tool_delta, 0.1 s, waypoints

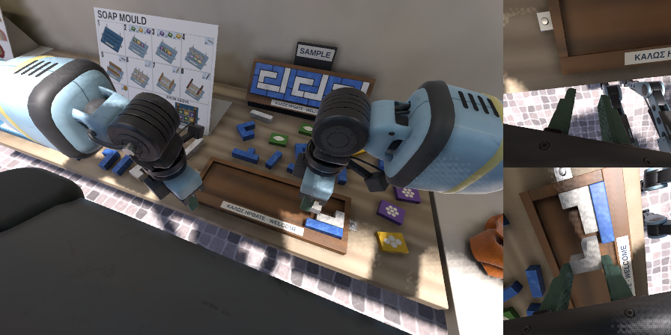R 123 393 216, 0 100 0, -37 0 -93, 38. L -141 398 213, 1 100 1, 76 -1 -65, 30. Base. Head 21 53. Camera 1326, 0 80 60, 100 0 0

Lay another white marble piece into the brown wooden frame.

R498503510500500500490 L500501500500500500500 B500500500 E498499
